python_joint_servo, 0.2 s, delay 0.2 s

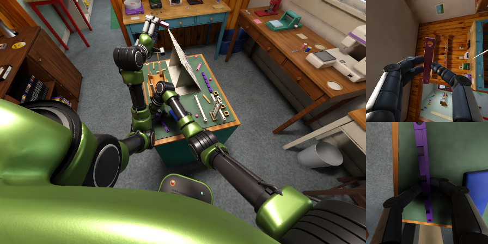R joints -47 44 53 40 -97 92, 461 290 26, 1 0 -100, 77 -64 1, 13, tips 0 -16 146, 12 14 147, -12 13 147. L joints 16 24 132 11 -86 -17, 664 316 466, 94 -7 33, 34 18 -92, 12, tips 0 15 145, 12 -13 146, -12 -13 146. Torso joints 527. Base. Camera 97 22 735, 47 14 -87, 30 -96 0
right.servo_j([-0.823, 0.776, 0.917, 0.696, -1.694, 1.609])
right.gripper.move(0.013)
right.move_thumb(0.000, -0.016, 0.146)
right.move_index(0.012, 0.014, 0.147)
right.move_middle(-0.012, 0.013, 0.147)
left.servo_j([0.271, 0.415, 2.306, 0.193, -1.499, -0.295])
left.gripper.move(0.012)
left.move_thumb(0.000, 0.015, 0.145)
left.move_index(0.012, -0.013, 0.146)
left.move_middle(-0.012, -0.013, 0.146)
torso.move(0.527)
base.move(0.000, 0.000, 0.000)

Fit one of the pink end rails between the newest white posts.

right.servo_j([-0.823, 0.776, 0.940, 0.695, -1.712, 1.624])
right.gripper.move(0.000)
right.move_thumb(0.000, -0.005, 0.142)
right.move_index(0.012, 0.007, 0.144)
right.move_middle(-0.012, 0.005, 0.144)
left.gripper.move(0.000)
left.move_thumb(0.000, 0.008, 0.142)
left.move_index(0.012, -0.007, 0.143)
left.move_middle(-0.012, -0.007, 0.144)
